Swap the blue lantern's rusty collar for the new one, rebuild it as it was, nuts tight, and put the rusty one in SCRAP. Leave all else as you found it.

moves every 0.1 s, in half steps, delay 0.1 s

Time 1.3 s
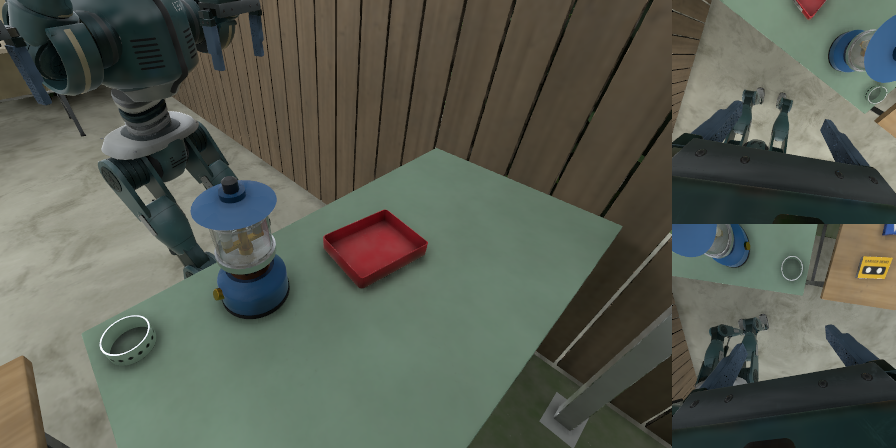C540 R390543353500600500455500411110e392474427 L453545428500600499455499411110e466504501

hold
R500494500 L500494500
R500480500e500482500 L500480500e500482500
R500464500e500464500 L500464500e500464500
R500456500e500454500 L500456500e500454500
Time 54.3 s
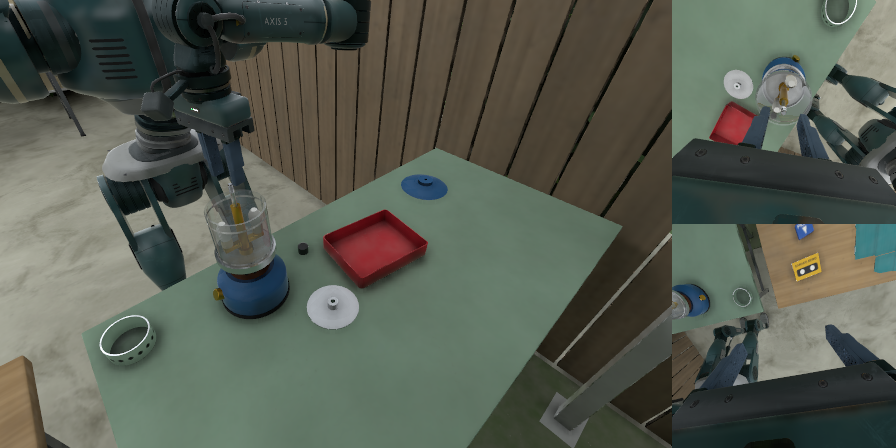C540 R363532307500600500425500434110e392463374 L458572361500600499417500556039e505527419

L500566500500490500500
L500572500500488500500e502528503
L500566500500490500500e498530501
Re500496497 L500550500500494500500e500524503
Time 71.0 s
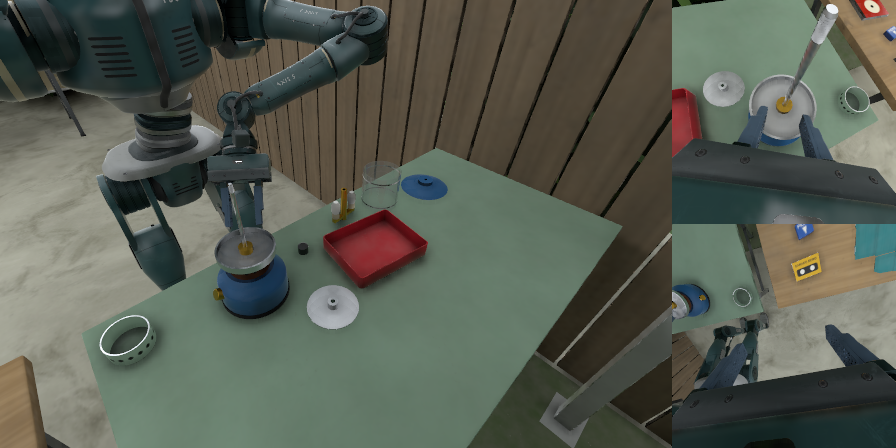C540 R363532307500600500425500434110e393463374 L458602368508574433401500488046e516536436

L501504484e494498489
L503510470e491498482
L503522460e485506474
L503532460
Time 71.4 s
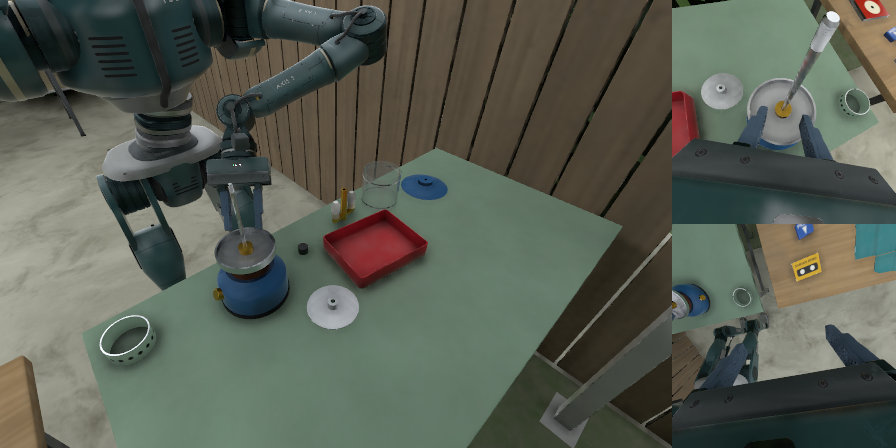C540 R363532307500600500425500434110e393463374 L458603365508574433401500488046e515535434

L502532473
L500526490500500500460
L500514500502500499460
L501504502500500500460
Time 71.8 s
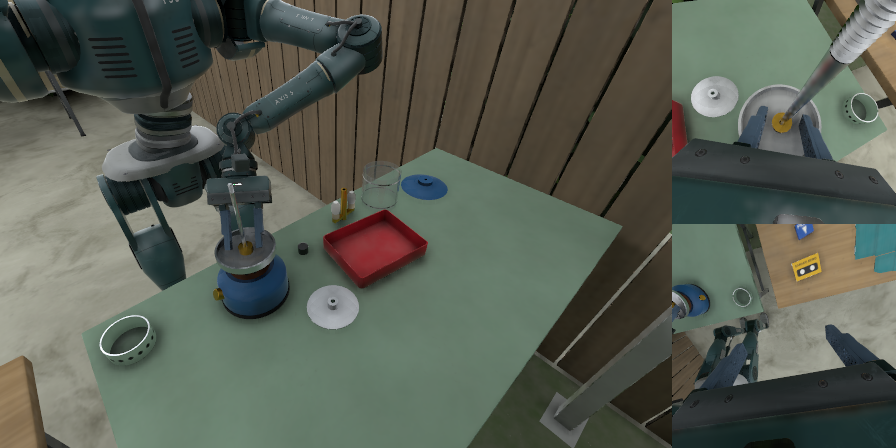C540 R363533307500600500425500434110e393463374 L459609359508574433401500488041e513539431

L500500500
hold
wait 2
L497506500
L499510498500498500500
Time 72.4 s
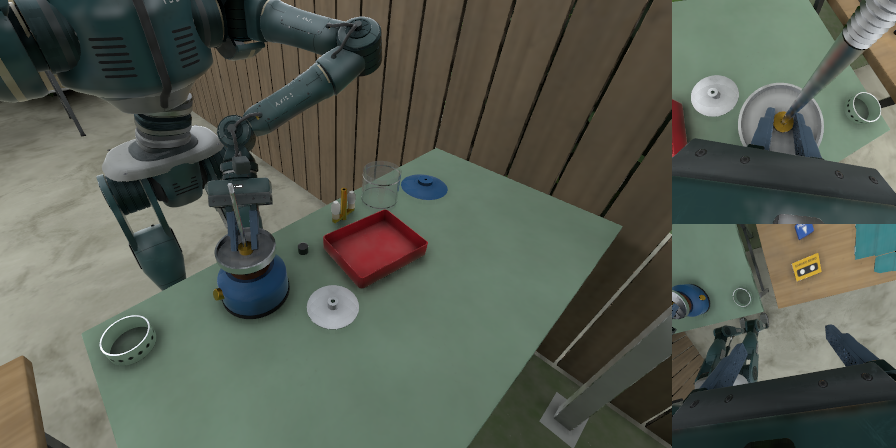C540 R363532307500600500425500434110e393463374 L459610359508574433401500488026e513539431

L500512500500488500500
L500512500501476502500
L501512502502460503500e476526468
L501510502502450503500
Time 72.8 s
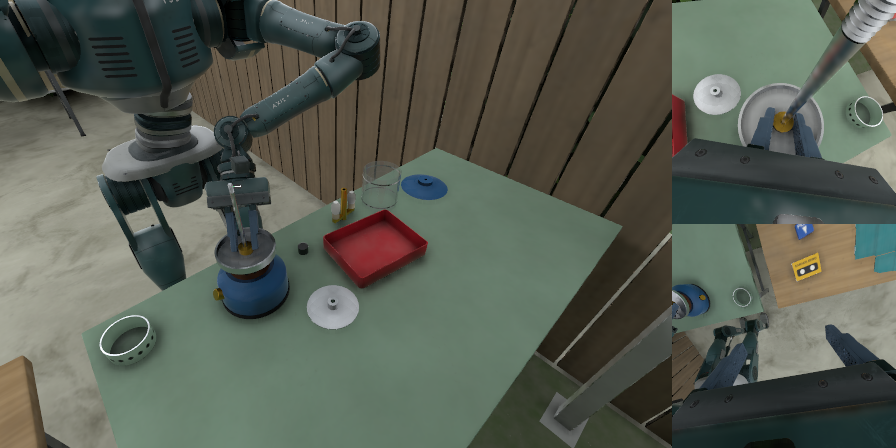C540 R363532307500600500425500434110e393463374 L459610359512573433401500483027e512542430

L503510500503446500500
L503510500503446500500
L502510499500454500500
L503510498500460500500e466526471
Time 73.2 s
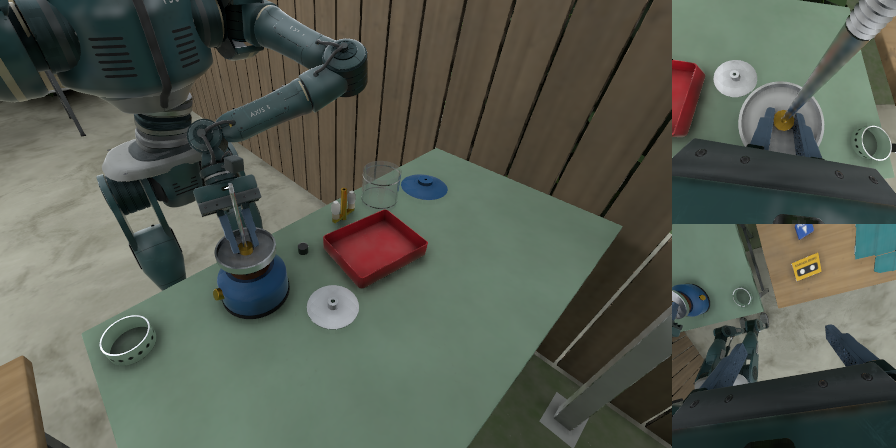C540 R363532307500600500425500434110e393463374 L459610360532574441412500452027e505548422

L505508496503446500500e455528464
L506506498501426502500e439542459
L506504501500412500500e429538453
L507502502500414500500e434506449
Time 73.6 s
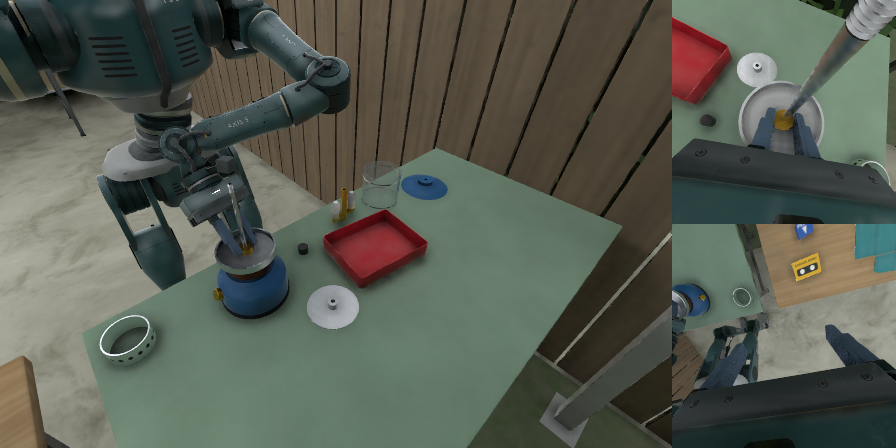C540 R363532307500600500425500434110e393463374 L460610360554575461441500419025e496555415

L504500502500428500500e448480454
L504498502500446500500e461474465
L504498502500470500500
hold
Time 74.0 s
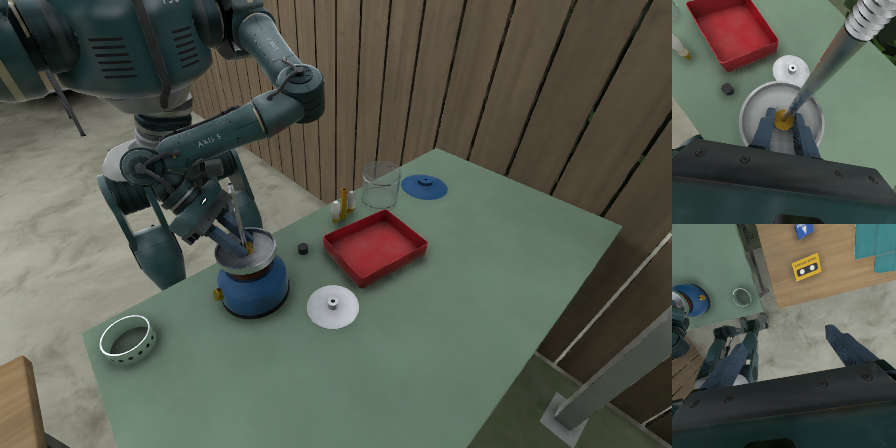C540 R363532307500600500425500434110e393463374 L460610361566575493489500401025e484553406

hold
L504498499502498499517
hold
hold
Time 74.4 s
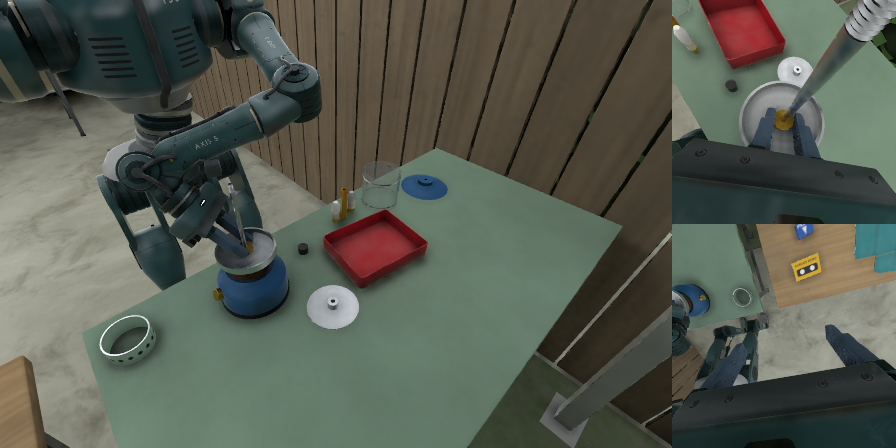C540 R363532307500600500425500434110e393463374 L460610361566575496494500400026e483553405

hold
L500500500500504500500e504490499
L499498498498524501500e516464498
L499498496498548501500
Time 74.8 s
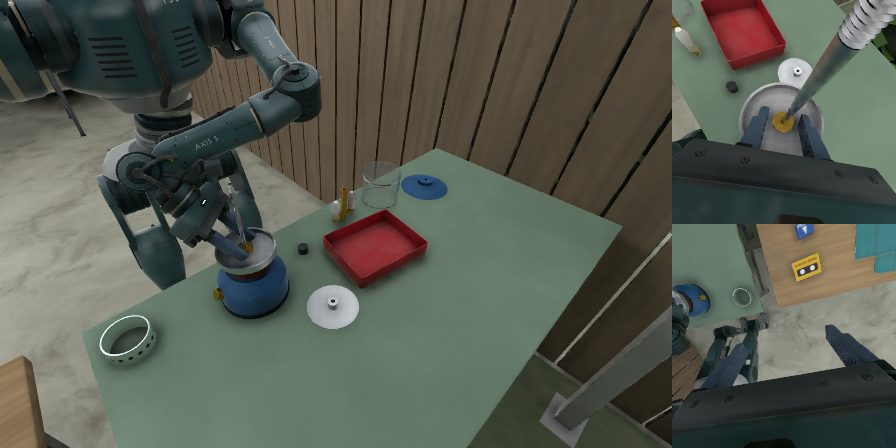C540 R363532307500600500425500434110e393463374 L460610361566575497494501400042e484552405

L501500494500574500500e546452518
L498502494500594500500
L496500495500604500500
L495500496500606500500
